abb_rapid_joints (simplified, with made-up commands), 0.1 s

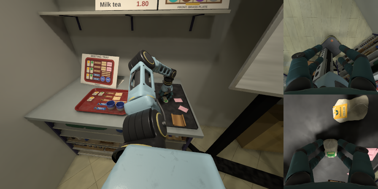R joints 149 65 74 73 54 62 -147, -57 -716 820, 0 0 -100, -96 -26 0, 34, tips 19 -26 131, 19 25 131, -19 24 131, -19 -23 131. L joints 27 116 13 133 -44 101 0, 265 288 1070, 0 1 -100, 71 -70 0, 40, tips 19 28 131, 19 -28 131, -19 -28 131, -19 28 131. Torso joints 600. Base. Head -83 37. Camera 61 -88 1315, 10 -79 -60, -99 -12 0
T_ROB_R: MoveAbsJ [149.1,65.0,74.1,73.0,53.5,61.7,-147.3], v10, fine, tool0;
T_ROB_R: g_MoveTo 33.8;
T_ROB_R: Set_thumb [18.8,-25.5,130.9];
T_ROB_R: Set_index [18.6,24.5,130.7];
T_ROB_R: Set_middle [-18.6,24.1,130.6];
T_ROB_R: Set_ring [-18.6,-23.5,130.6];
T_ROB_L: MoveAbsJ [26.7,116.3,13.0,132.9,-44.0,100.6,-0.4], v10, fine, tool0;
T_ROB_L: g_MoveTo 39.7;
T_ROB_L: Set_thumb [18.6,27.8,131.3];
T_ROB_L: Set_index [18.6,-28.0,130.9];
T_ROB_L: Set_middle [-18.6,-28.0,130.9];
T_ROB_L: Set_ring [-18.6,28.0,130.9];
Set_torso [600.3];
Set_base [0.0,0.0,0.0];
Set_head [-83.1,36.8];

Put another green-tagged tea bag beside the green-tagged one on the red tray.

T_ROB_R: MoveAbsJ [149.0,63.4,72.7,73.5,53.5,63.4,-147.4], v80, fine, tool0;
T_ROB_R: g_MoveTo 30.9;
T_ROB_R: Set_thumb [18.8,-24.0,130.6];
T_ROB_R: Set_index [18.6,22.6,130.2];
T_ROB_R: Set_middle [-18.6,22.8,131.1];
T_ROB_R: Set_ring [-18.6,-22.0,130.2];
T_ROB_L: g_MoveTo 39.8;
T_ROB_L: Set_thumb [18.6,28.0,131.3];
T_ROB_L: Set_index [18.6,-28.3,131.5];
T_ROB_L: Set_middle [-18.6,-28.2,131.5];
T_ROB_L: Set_ring [-18.6,28.2,131.5];
